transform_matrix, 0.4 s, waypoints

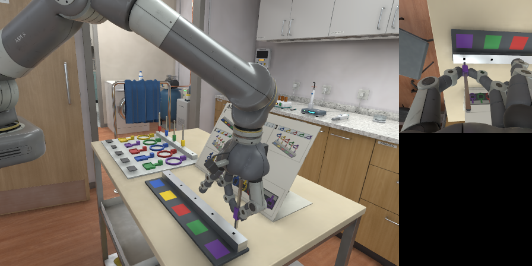R 400 -586 103, 7 5 -100, 27 96 7, 7, tips 0 -17 175, 30 107 171, 0 13 176, -30 107 171. Base. Camera -36 -833 431, 72 63 -29, 67 -74 5
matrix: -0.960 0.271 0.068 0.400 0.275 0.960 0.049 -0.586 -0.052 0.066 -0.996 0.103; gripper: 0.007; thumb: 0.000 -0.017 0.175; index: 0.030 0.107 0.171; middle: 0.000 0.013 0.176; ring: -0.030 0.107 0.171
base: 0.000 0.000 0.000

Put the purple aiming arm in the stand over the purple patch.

matrix: -0.960 0.272 0.068 0.396 0.275 0.960 0.049 -0.584 -0.052 0.065 -0.997 0.097; gripper: 0.000; thumb: 0.000 0.002 0.166; index: 0.030 0.106 0.171; middle: 0.000 -0.015 0.161; ring: -0.030 0.106 0.171
base: -0.001 0.000 0.000
